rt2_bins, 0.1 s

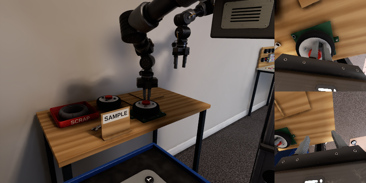R 440 -300 1067, 0 0 -100, -26 -96 0, 70. L 485 3 914, 0 -1 -100, -72 -70 0, 13. Base. Camera -46 770 1255, 59 -75 -30, -79 -62 1

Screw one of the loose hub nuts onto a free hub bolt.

0 128 128 128 128 128 128 92 128 128 128 128 129 86 233 128 128 128
